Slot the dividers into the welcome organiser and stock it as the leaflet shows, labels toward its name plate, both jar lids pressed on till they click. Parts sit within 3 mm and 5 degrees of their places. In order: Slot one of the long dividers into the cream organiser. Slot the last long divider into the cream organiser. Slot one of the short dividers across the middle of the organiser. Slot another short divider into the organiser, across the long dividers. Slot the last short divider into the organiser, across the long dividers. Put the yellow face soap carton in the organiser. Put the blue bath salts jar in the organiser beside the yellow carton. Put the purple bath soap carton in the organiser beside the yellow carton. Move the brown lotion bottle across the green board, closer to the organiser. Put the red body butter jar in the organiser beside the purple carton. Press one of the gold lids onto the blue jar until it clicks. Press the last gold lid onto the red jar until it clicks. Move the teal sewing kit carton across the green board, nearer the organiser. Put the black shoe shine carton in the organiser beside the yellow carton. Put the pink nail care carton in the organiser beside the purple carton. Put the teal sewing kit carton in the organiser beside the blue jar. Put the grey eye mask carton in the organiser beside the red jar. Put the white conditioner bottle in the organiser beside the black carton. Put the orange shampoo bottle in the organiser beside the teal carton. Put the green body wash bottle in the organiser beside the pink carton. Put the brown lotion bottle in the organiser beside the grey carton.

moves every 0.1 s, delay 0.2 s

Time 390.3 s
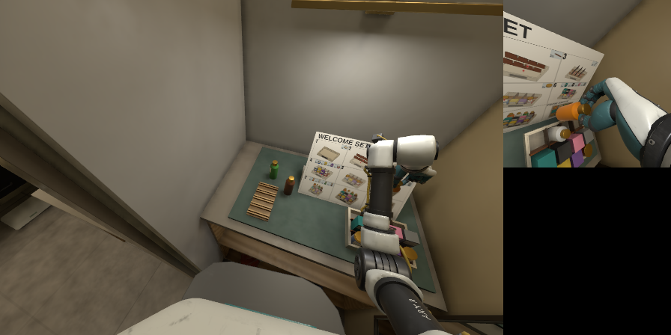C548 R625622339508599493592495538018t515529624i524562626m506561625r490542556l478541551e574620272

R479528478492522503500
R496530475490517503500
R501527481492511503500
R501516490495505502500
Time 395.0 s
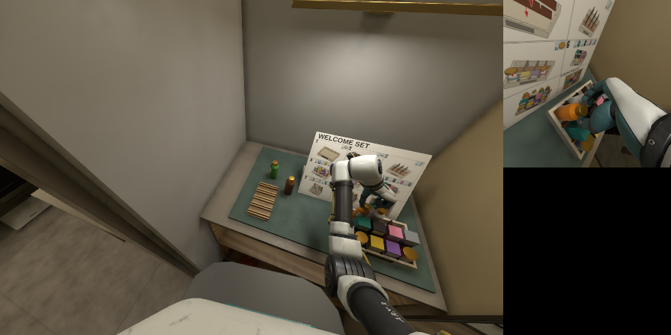C548 R616645331500599483600501504033t515523625i524571626m506571626r490540566l478539559e563625268

R500488505503503499500
R500493502502502499500
hold
R499498499
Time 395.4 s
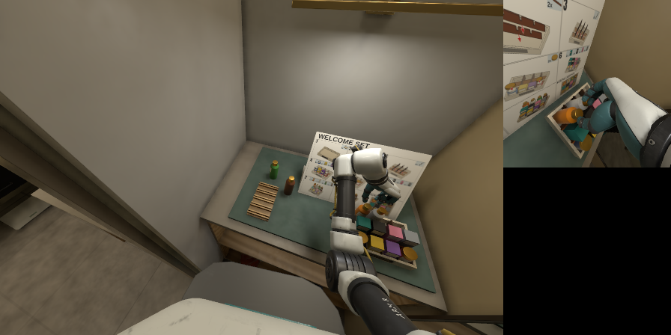C548 R616640333501599487600499500033t515523625i524571626m506571626r490540566l478539559e563624270

hold
hold
B500502508
B499504521
B497507536
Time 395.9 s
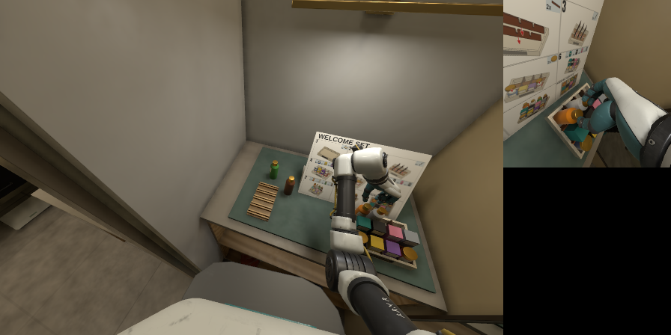C548 R616639333501599488600499499033t515523625i524571626m506571626r490540566l478539559e563624270

B496510549
B496513560
B495515568
B495515572
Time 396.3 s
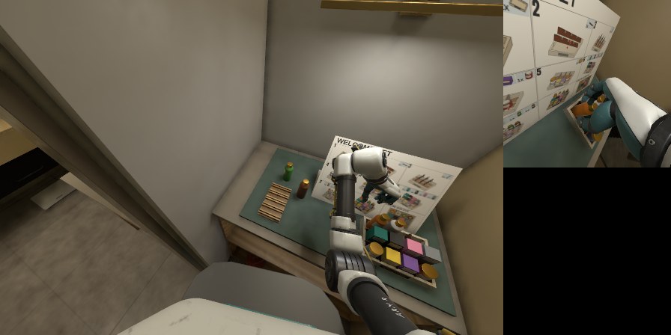C548 R616639333501599488600499499033t515523625i524571626m506571626r490540566l478539559e564624269

B494516574
B494515573
B495514567
B496512558
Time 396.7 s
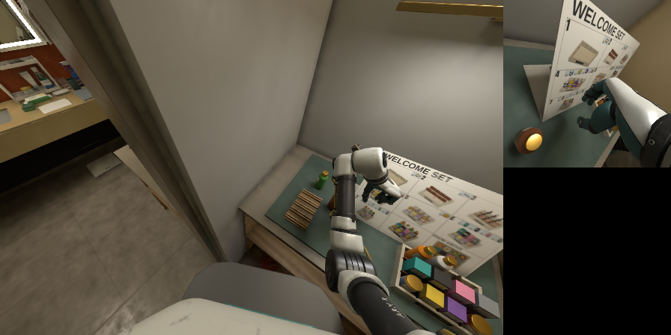C548 R616640332501599488600499499033t515523625i524571626m506571626r490540566l478539559e565624268

B497510548
B498507535
B499504520
hold
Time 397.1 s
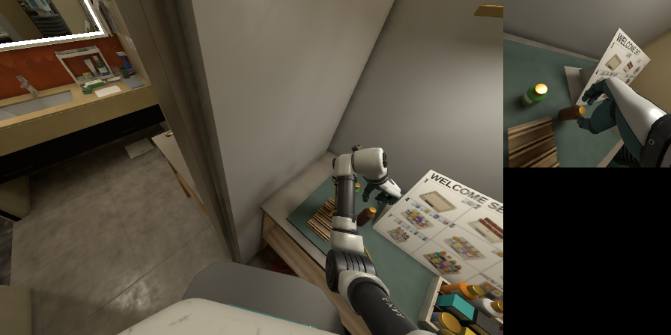C548 R617639332501599488600499499033t515523625i524571626m506571626r490540566l478539559e565624269

hold
hold
hold
hold
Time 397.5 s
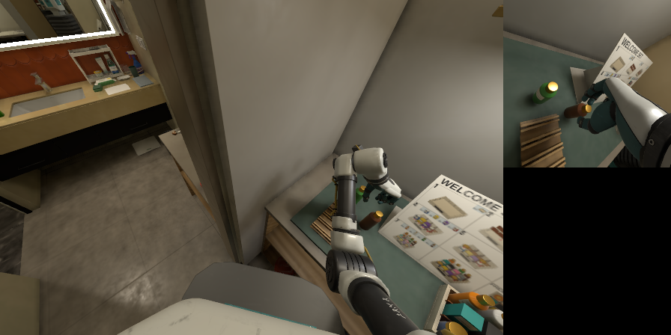C548 R617640333501599488600499499033t515523625i524571626m506571626r490540566l478539559e564624270

R500497512501505500500t500497500i500502500m500502500
R503496525503510501500
R507500537506513501500t500498500m500502500
R510505540508512500500
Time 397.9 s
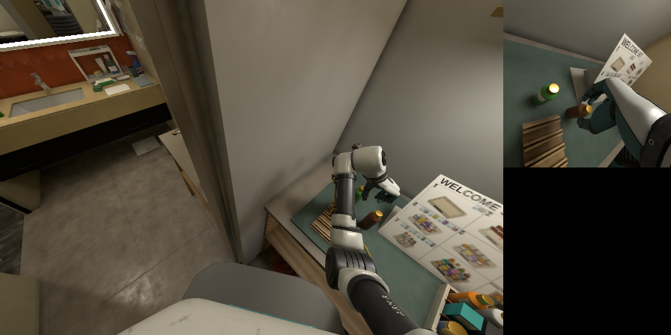C548 R617639336500599488600499495035t515521625i524572626m506572626r490540566l478539559e564623272

R511508535508510499500
R509507525507506498500
R504503512504503498500
R501500504
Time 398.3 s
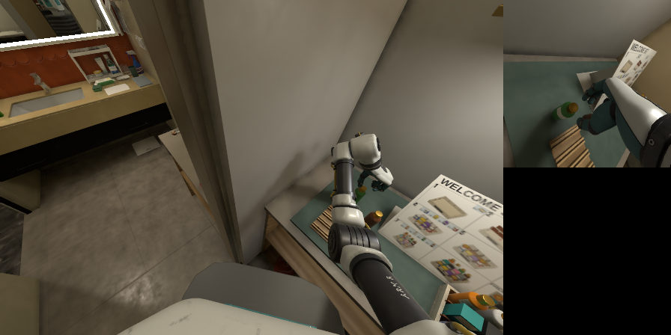C549 R621642351499600498598500479038t515520625i524573626m506573626r490540566l478539559e566611284

R499498500
hold
hold
hold
hold
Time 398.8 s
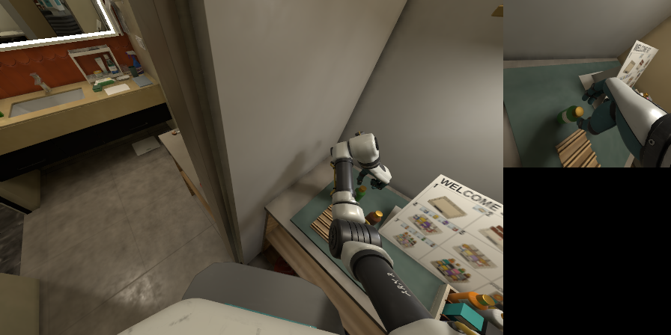C548 R622643353500600500598500479038t515520625i524573626m506573626r490540566l478539559e566611285

R498498499
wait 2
R499507500
R499515500
R499519499
R499515499
R499509499
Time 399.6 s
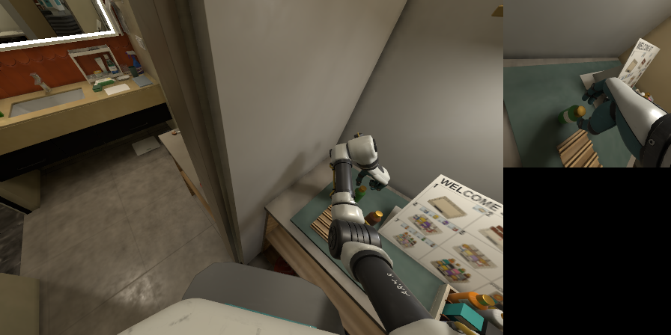C548 R622647353500600500598500479038t515520625i524573626m506573626r490540566l478539559e565612285

hold
hold
hold
Rt500506500i500493500m500494500
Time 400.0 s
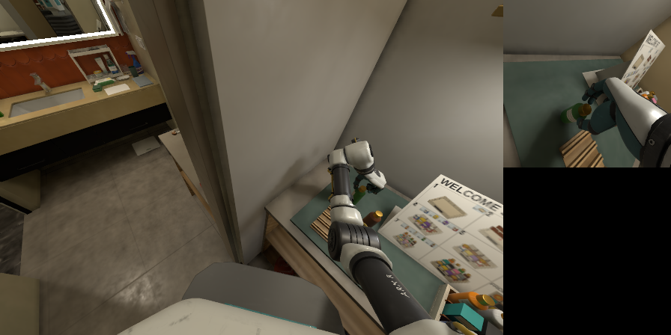C548 R622651353500600500598500479038t515520625i524573626m506573626r490540566l478539559e565612284

hold
Rt500506500i500492500m500494500
Rt500505500i500492500m500494500
Rt500505500i500492500m500494500
Rt500505500i500492499m500494500
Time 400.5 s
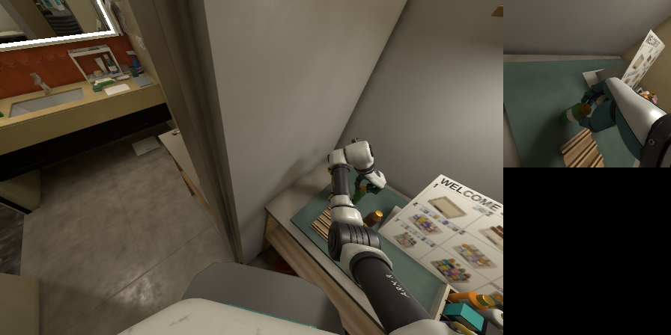C548 R622651353500600500598500479022t515527625i524563626m506566626r490540566l478539559e565612284

Rt500502499i499496499m500499499
Rt501507498i499496498m500498498r500500499
Rt501512497i498495498m500496498r500500497l501500497
Rt501512497i499494498
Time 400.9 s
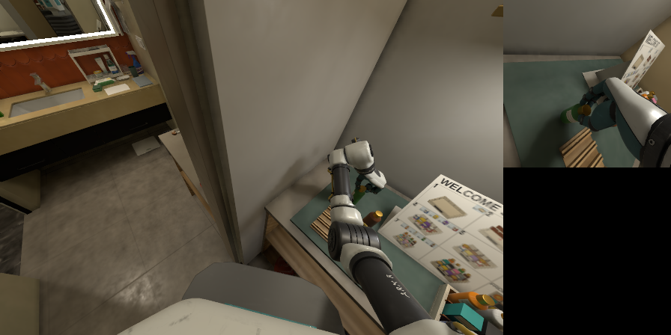C548 R622651353500600500598500479018t515528625i524560626m506563625r490540565l478539559e565612284

Ri499493498r500500497
Rm500495498r500500497l501501498
Rl501501498
Rr500500497l500500498
Rl500500498
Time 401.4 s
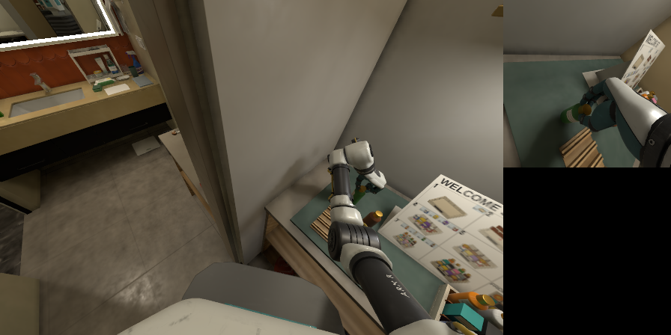C548 R622651353500600500598500479017t515529624i525560626m507563625r490540561l479540555e565612284

R499496499r500501497l500500498
R499490498500498500500
R501482497500496500500t502511497r500501498l500501498
R505472493500489500500
R509465489500483500500
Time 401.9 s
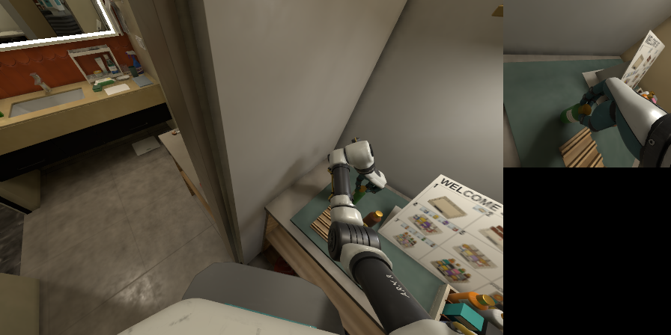C548 R622650353500600500598500479017t515529624i525560626m507563625r490541558l479540553e565612284

R513459485500477501500r500502499l500501499
R515454484500473501500
R516452484500471501500
R515453484500472500500
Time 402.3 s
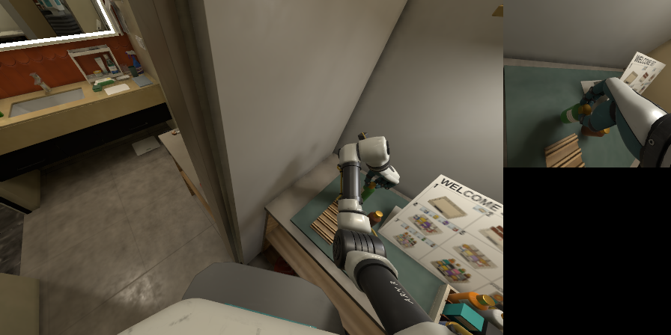C548 R626635348499600500600501505017t515529624i525560626m507563625r490542556l478542551e572616277

R516453484500472500500
R515453484500472500500
R515454485500472500500
R514456486500473500500
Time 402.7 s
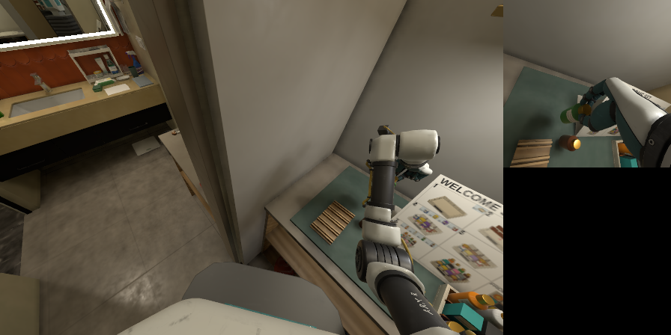C548 R632620343499600500592501538017t515529624i525560626m507563625r490543556l478542551e582615272

R511463488500478500500
R508471491500484500500
R503484495500491500500
hold
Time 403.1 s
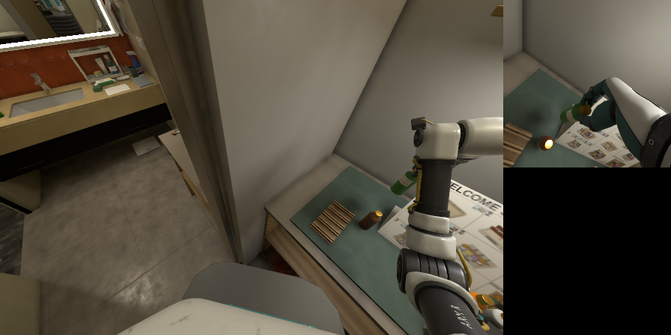C548 R638604338500600499573501569017t515529624i525560626m507563625r490543556l478542551e599608265

hold
R499498499
hold
hold
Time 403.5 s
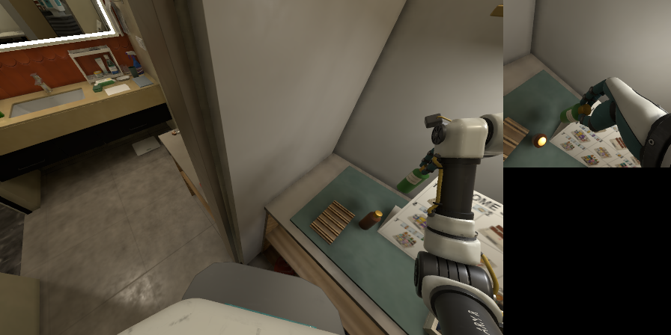C548 R639600337500600499567501574017t515529624i525560626m507563625r490543556l478542551e603605264

B500500497
B500500487
B500500472
B501500457
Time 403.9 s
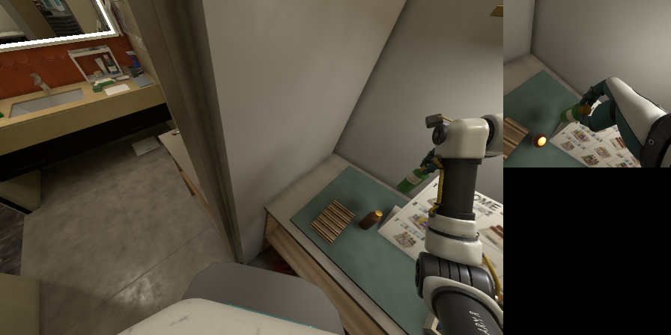C548 R639600337500600499567501574017t515529624i525560626m507563625r490543556l478542551e604605262

B501500445
B501500436
B501499429
B501499426
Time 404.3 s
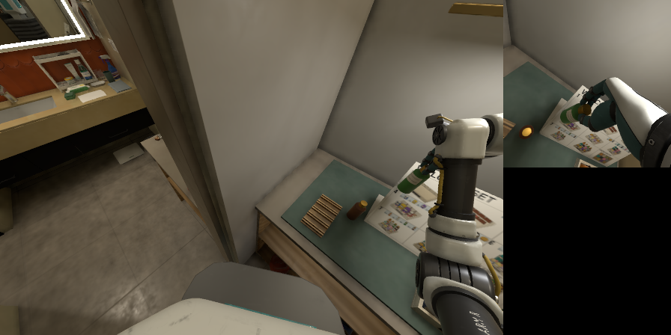C548 R639600337500600499567501574017t515529624i525560626m507563625r490543556l478542551e603605263

B500500427
B500500430
R497497499500500500500 B501500437
B501500447
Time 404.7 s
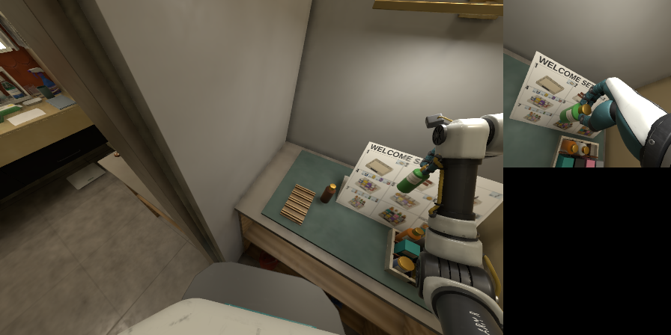C548 R639600337500600499567501574017t515529624i525560626m507563625r490543556l478542551e603605263

B500500460
B500500474
B500500489
hold
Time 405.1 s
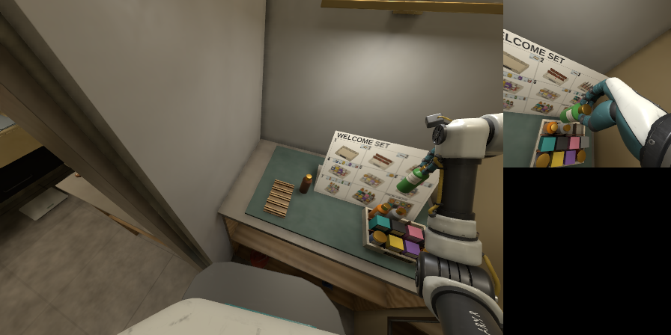C548 R639600337499600499567501574017t515529624i525560626m507563625r490543556l478542551e603605263

hold
R505502500500494499500 B500500500
R512507499500487499500
R519513497501480499500
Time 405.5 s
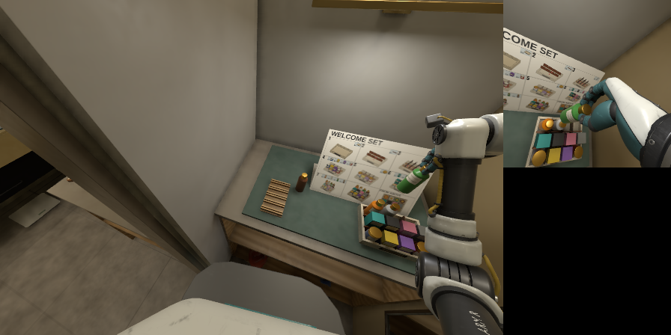C548 R639600337499600499567501574017t515529624i525560626m507563625r490543556l478542551e603605263

R522515496501476500500
R521517494501473500500
R519517491501473500500
R514518487501473500500
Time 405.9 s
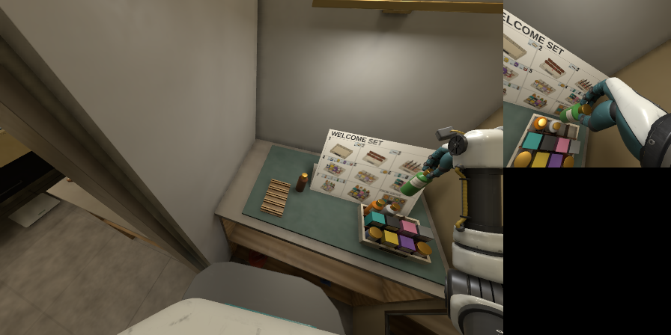C548 R647606336500600499544501590017t515529624i525560626m507563625r490543556l478542551e614600250

R511518483501472500500
R507523480500472500500
R505529480500474500500
R502539485500481500500
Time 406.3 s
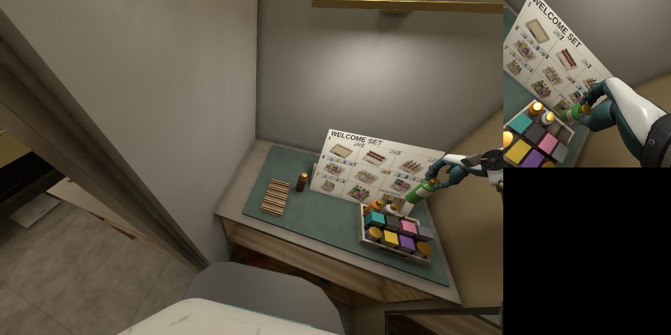C548 R652613332501600499512500599017t515529624i525560626m507563625r490543556l478542551e620594240

R500545491500489500500
R498541497
R498530500
R498515500
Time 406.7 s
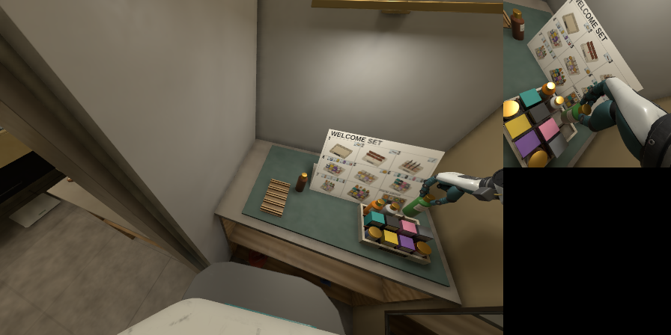C548 R654631326501600499484501599017t515529624i525560626m507563625r490543556l478542551e620595234

R499504499501500500500
R499498499
R499498499
hold
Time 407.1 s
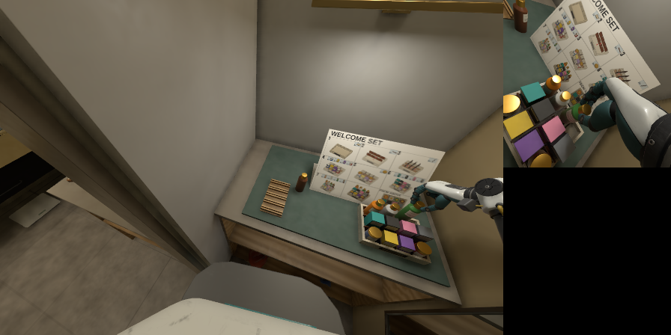C548 R654637326501600500484500599017t515529624i525560626m507563625r490543556l478542551e619597234

R499501500
R499507499
R499512499500500501500
R499516499
